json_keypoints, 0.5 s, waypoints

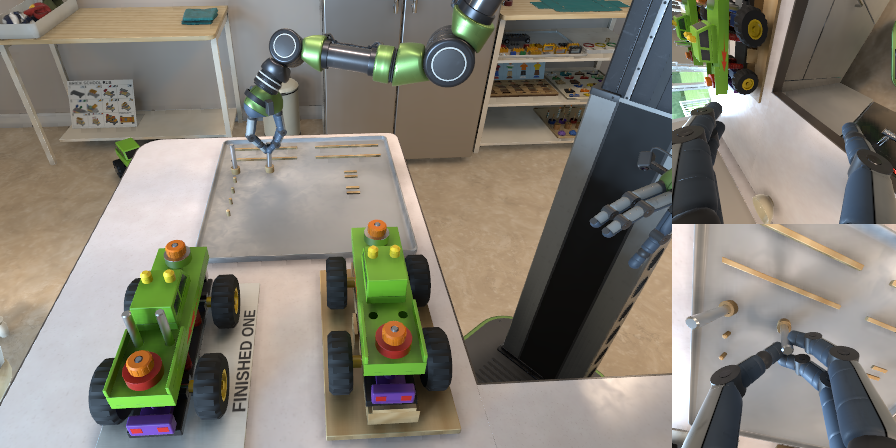R 455 -607 992, 0 0 -100, -98 18 0, 0, tips 0 -7 144, 12 13 148, -12 -1 143. L 298 140 1100, 65 -24 -72, -68 25 -69, 126, tips 0 75 145, 12 -74 147, -12 -74 147. Base. Camera 965 287 1567, -49 -61 -63, -78 63 0
{"right": {"points": [454.6, -607.8, 1111.9, 465.0, -609.2, 992.0, 445.3, -605.7, 991.9], "thumb": [0.0, -7.0, 144.2], "index": [11.5, 12.5, 147.7], "middle": [-11.5, -0.8, 142.7]}, "left": {"points": [219.5, 168.1, 1186.6, 248.5, 157.8, 1049.5, 347.3, 121.6, 1150.9], "thumb": [0.0, 75.2, 145.4], "index": [11.5, -74.1, 146.5], "middle": [-11.5, -74.1, 146.5]}, "base": [0.0, 0.0, 0.000]}

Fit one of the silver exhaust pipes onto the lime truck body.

{"right": {"points": [471.3, -560.8, 1149.2, 481.0, -562.2, 1029.2, 461.1, -560.2, 1029.2], "thumb": [0.0, 11.5, 133.9], "index": [11.5, -12.3, 135.8], "middle": [-11.5, -8.0, 138.9]}, "left": {"points": [219.6, 167.9, 1186.5, 248.6, 157.5, 1049.5, 347.3, 121.5, 1151.0]}}
